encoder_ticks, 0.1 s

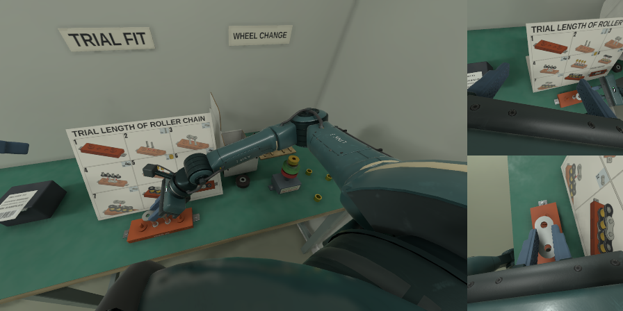R joints 78 32 -99 113 -115 35 12, 410 54 85, 18 69 -70, 97 -25 0, 22. L joints 109 69 -89 110 -80 61 6, 512 244 333, 56 -43 -71, -61 -80 1, 110. Torso joints 395. Base. Head -29 42. Camera 103 -40 510, 65 -35 -67, -48 -88 0
2935,2416,917,3330,743,2443,2186,22,3294,2838,1040,3297,1135,2744,2111,110,395,0,0,2048,1723,2527

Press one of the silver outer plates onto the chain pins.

2936,2417,918,3331,743,2444,2187,0,3294,2838,1040,3297,1135,2744,2111,110,395,0,0,2048,1724,2527
